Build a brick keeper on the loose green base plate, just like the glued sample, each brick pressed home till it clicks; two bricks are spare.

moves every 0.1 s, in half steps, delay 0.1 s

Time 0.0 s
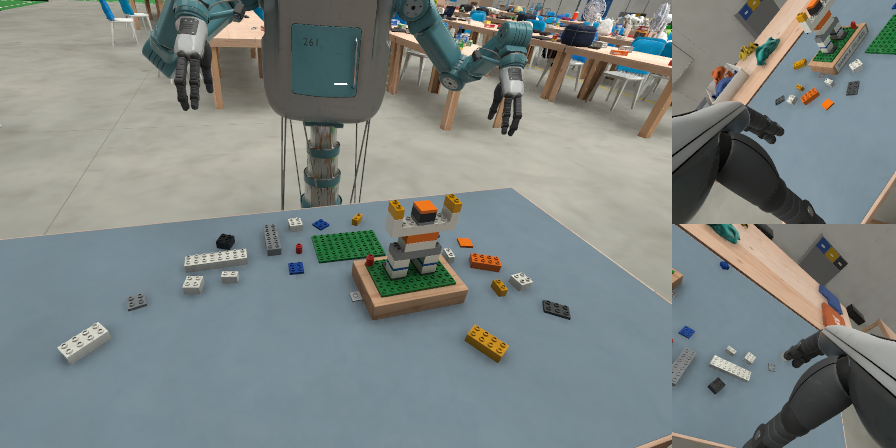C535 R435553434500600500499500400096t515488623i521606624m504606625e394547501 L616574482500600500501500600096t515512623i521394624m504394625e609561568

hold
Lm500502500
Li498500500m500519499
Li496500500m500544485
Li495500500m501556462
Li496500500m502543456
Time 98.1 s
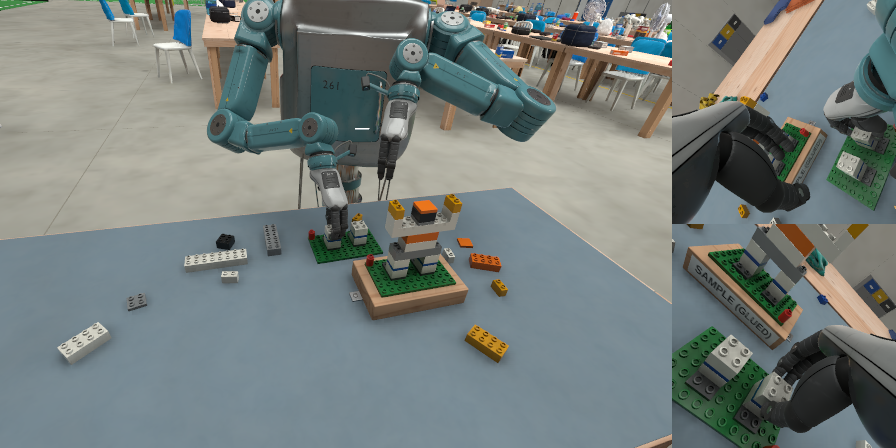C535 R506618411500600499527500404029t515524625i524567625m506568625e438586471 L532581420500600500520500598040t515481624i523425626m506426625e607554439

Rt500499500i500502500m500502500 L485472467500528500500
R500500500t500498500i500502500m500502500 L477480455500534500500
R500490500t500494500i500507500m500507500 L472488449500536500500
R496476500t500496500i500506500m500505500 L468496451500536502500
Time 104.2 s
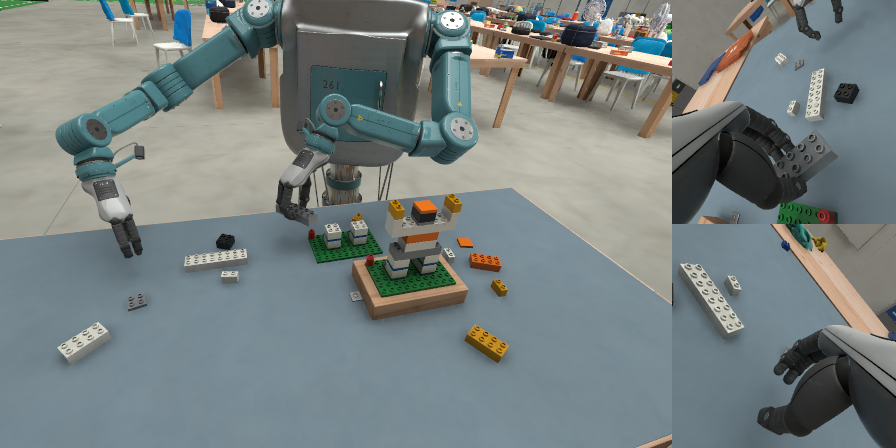C535 R402617391500600500554500416041t515519624i524575625m506574625e399563479 L487606414499600500551501586026t515474624i524434625m506433625e572573441

L544486499502462498500e508502502
L544488499502462498500e508502500
L544488499500462498500e508504502
L544492499500462498500
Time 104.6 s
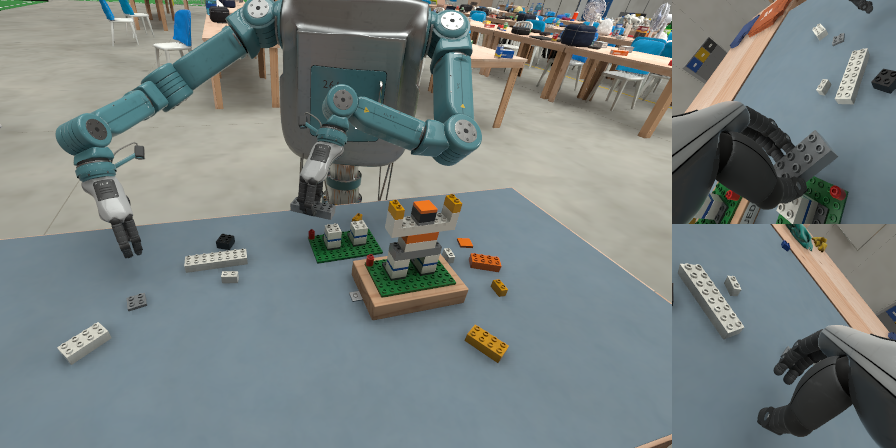C535 R402617391500600500554500416041t515519624i524575625m506574625e399563479 L497603414500600500524500597026t515474624i524434625m506433625e574574442

L544492499500462500500
L546496499500462500500
L546498499500462498500
L544504499500462498500
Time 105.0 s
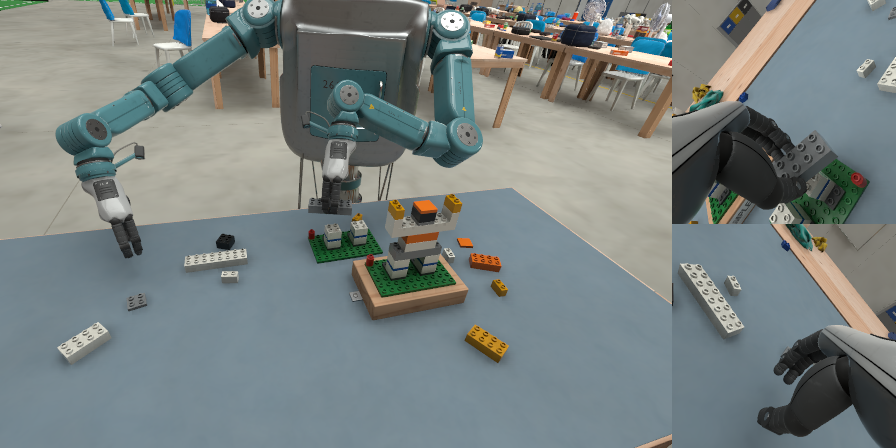C535 R402617391500600500554500416041t515519624i524575625m506574625e399563479 L507602414500600500496500600026t515474624i524434625m506433625e576576444

L542508501500464498500e508504502
L532516499500470500500e514484486
L522522499500476500500e513472478
L512524498500486498500e508482488
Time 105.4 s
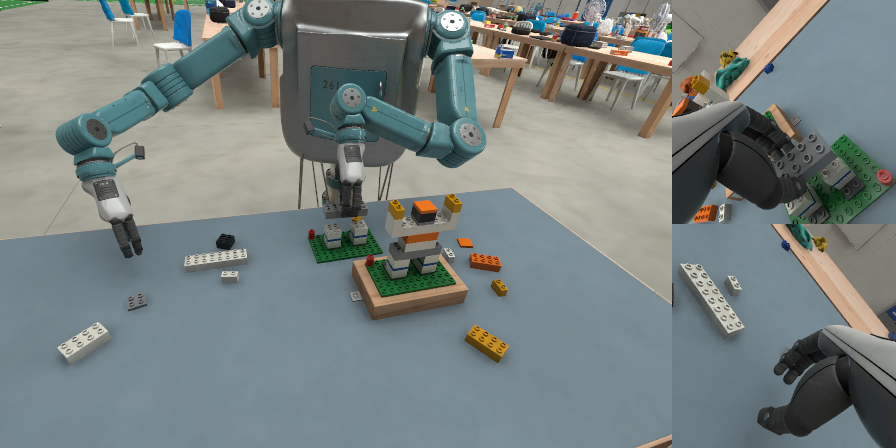C535 R402617391500600500554500416041t515519624i524575625m506574625e399563479 L514605414500600500474500596026t515474624i524434625m506433625e578574442

L504522500e502498498
R500500500 L500516500
L500508500
hold
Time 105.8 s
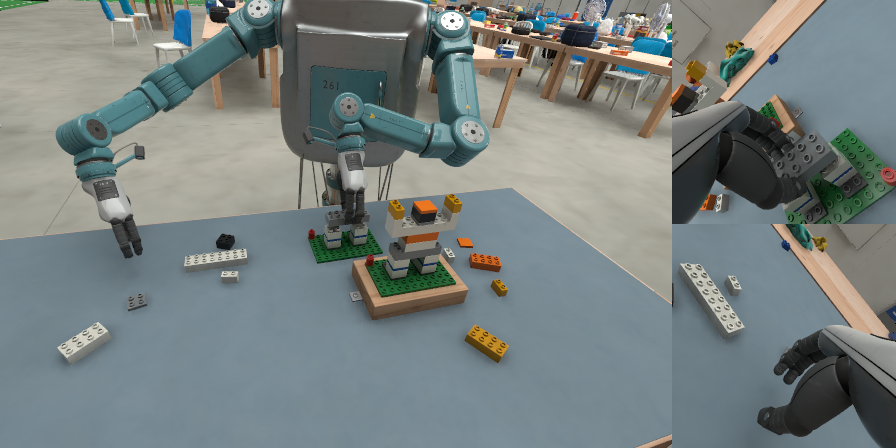C535 R402617390500600500554500416041t515519624i524575625m506574625e399563479 L514609414500600500472500596026t515474624i524434625m506433625e579574442

hold
L498506500
L498512500500498500500
L500512502
L500510502
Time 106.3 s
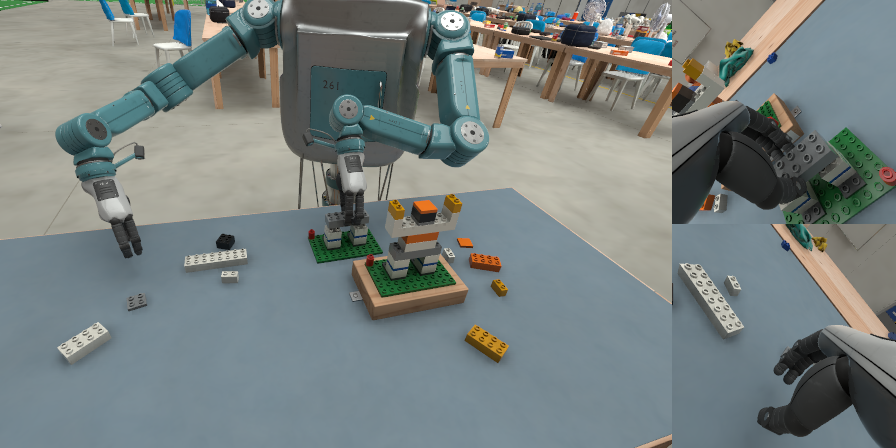C535 R402617390500600500554500416041t515519624i524575625m506574625e399563479 L514610414501600500471500596026t515474624i524434625m506433625e578575443

L500508500
L500508500
L500508500
L500510500
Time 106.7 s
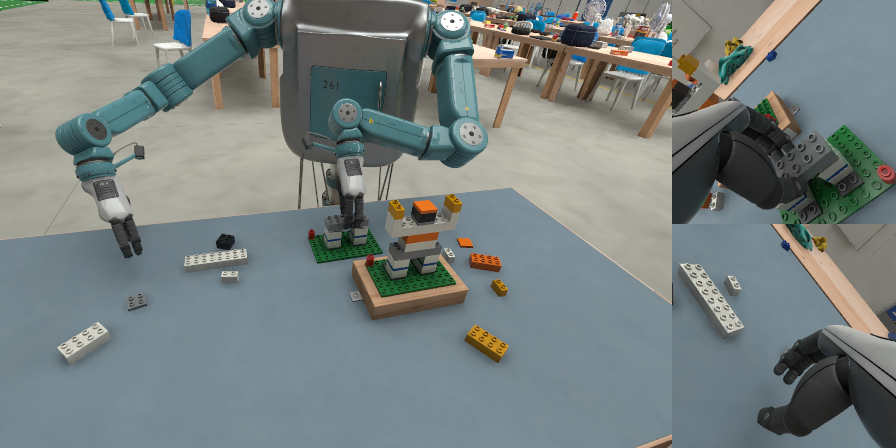C535 R402617390500600500554500416041t515519624i524575625m506574625e399563479 L514612414501600500471500596026t515474624i524434625m506433625e579575443

L500516500
L500520500
L502526502m500513496
L502530502502500500500i498515496m500514495
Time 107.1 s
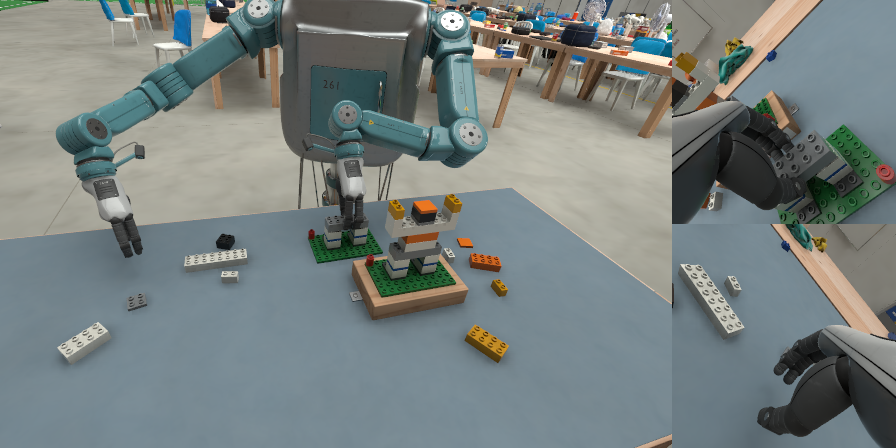C535 R402617391500600500554500416041t515519624i524575625m506574625e399563479 L514613414500600499471501596025t514474624i524434625m506434624e579576444

hold
hold
hold
L500512502t502485496i499508498m499507498
L500502502t500499500i500499500m500500501
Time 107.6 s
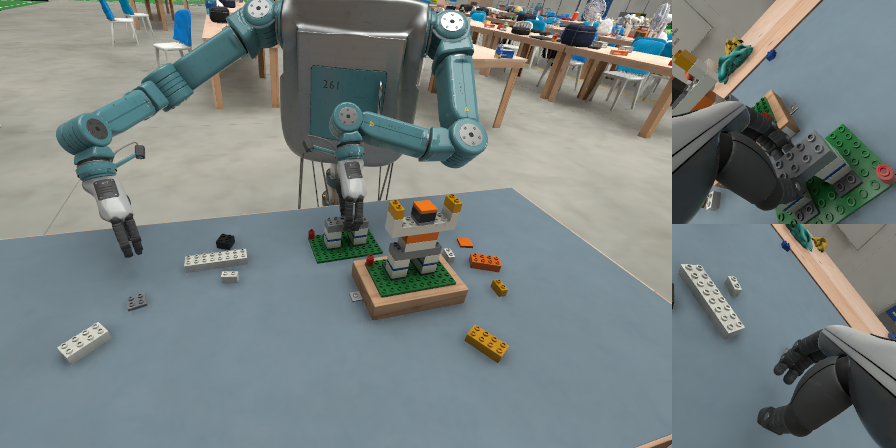C535 R402617391500600500554500416041t515519624i524575625m506574625e399563479 L514613414499600499470501596025t514474624i524434625m507434624e579576444

L500500502t500501500m500499500
Lt500501500i500498500m500499500
Lt500501500i500498500m500498499
L500500500t500502500i500498500m500498500
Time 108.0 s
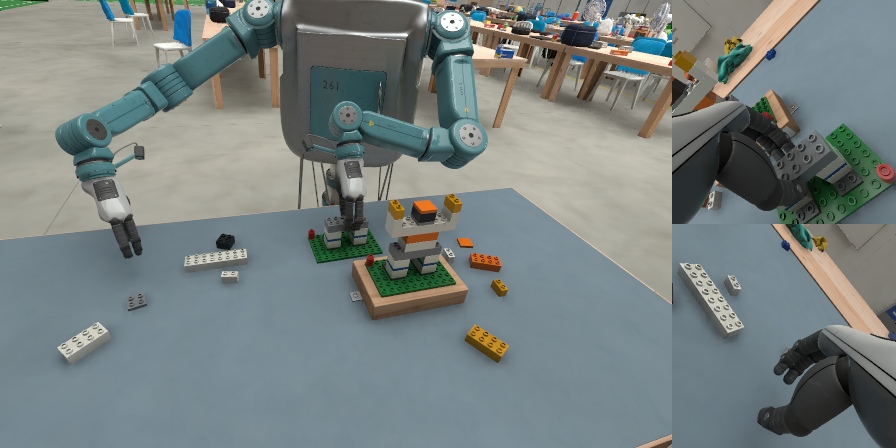C535 R402617391500600500554500416041t515519624i524575625m506574625e399563479 L514613414500600500471500596030t515477624i524432625m507432625e579576444

L500490500t500505500i500494500m500494500
L502476500i500495500
L510460504500504500500t500503500e510482488
L524452509500508500500e527470481
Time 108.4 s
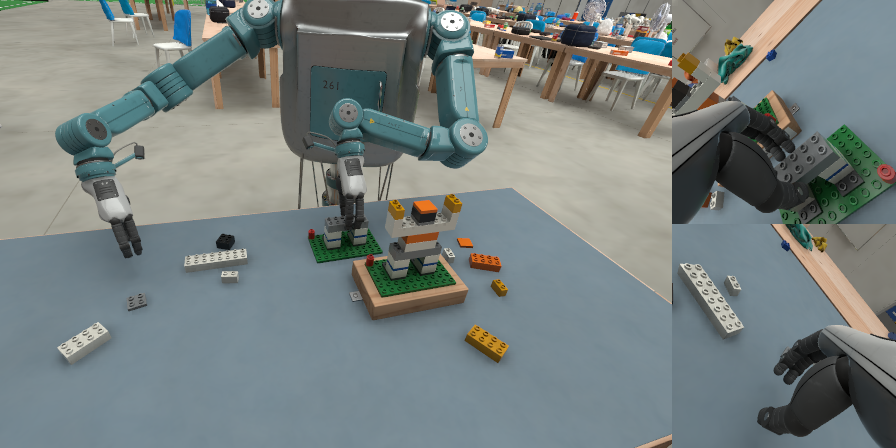C535 R402617391500600500554500416041t515519624i524575625m506574625e399563479 L514610414500600500471500596039t514481624i524426625m507426625e580574443

L551456520500516500500t501500500e562472488
L581466527500520500500e594478503
L597476527500522500500e615478520
L603486521502522500500
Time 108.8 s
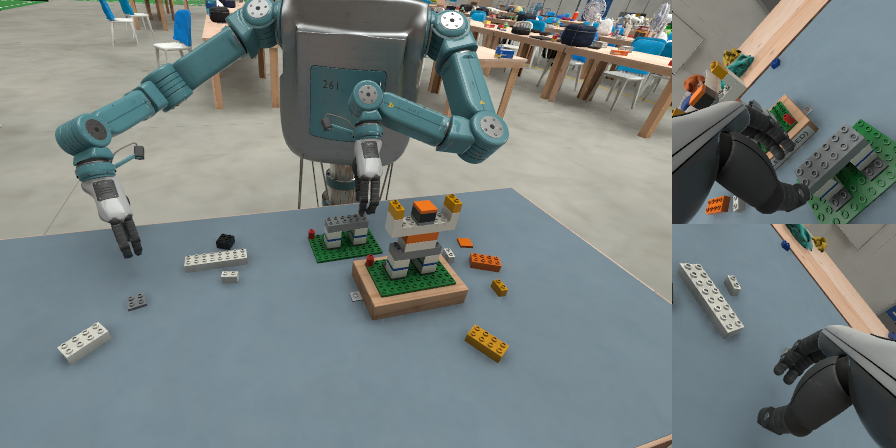C535 R402617390500600500554500416041t515519624i524575625m506574625e399563479 L527601418500600499483501598040t515481624i524426625m507425625e598569443

L606494511502524498500
L606496503500524498500
L606500493500522500500
L605502483500522500500
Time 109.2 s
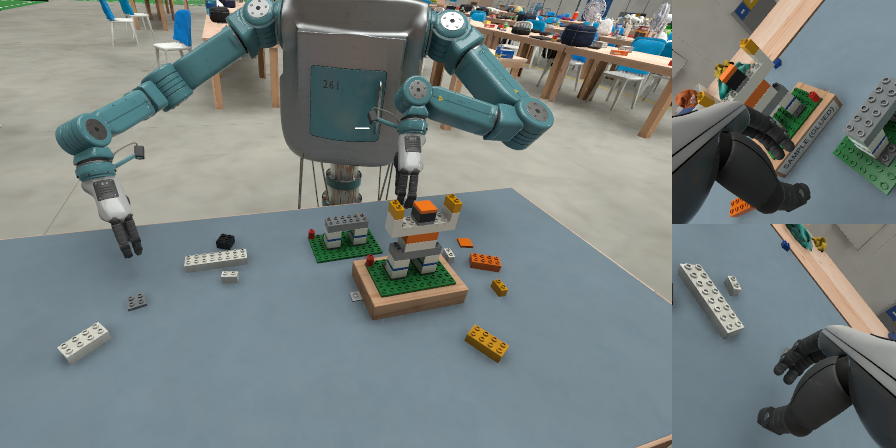C535 R402617390500600500554500416041t515519624i524575625m506574625e399563479 L549600421500600499500501600040t515481624i524426625m507425625e625560456

L603506471502522500500
L599508461502522500500
L594512451500522500500
L588512443500522500500
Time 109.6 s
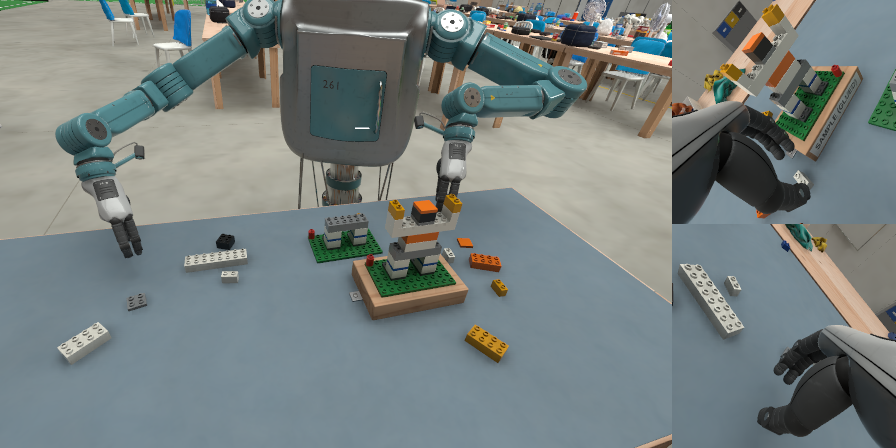C535 R402617391500600500554500416041t515519624i524575625m506574625e399563479 L571601414501600501517499599040t515481624i524426625m507425625e642544472

L580514433500522502500
L574516424498522502500
L567520418498524500500
L559524416498524500500e487508472
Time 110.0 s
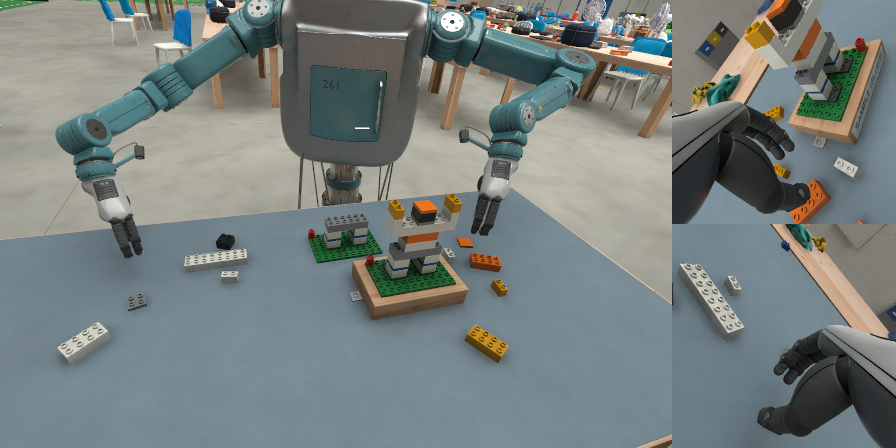C535 R402617391500600500554500416041t515519624i524575625m506574625e399563479 L588605400500600500533500595040t515481624i524426625m507425625e644541475

L551528412498522500500
L543530411498522500500
L531536423500520498500
L522536441500516498500
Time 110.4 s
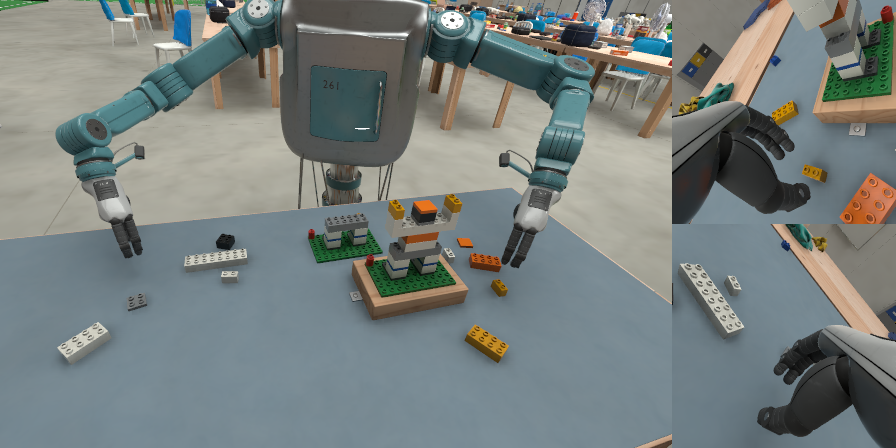C535 R402617390500600500554500416041t515519624i524575625m506574625e399563479 L598610381499600500548500588040t515481624i524426625m507425625e637546464

L513532464498512498500
L507524482498508500500
L502516494
hold
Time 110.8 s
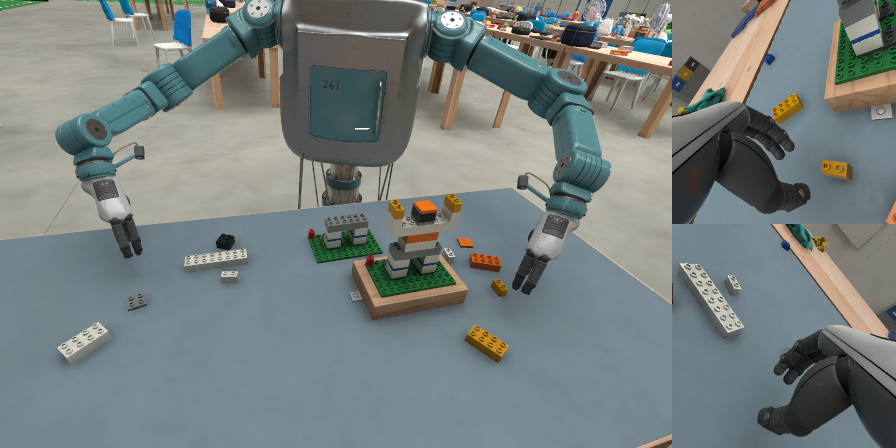C535 R402617391500600500554500416041t515519624i524575625m506574625e399563479 L601617374499600500555500584040t515481624i524426625m507425625e633550460

hold
hold
L500500500 B501497503
B503488511
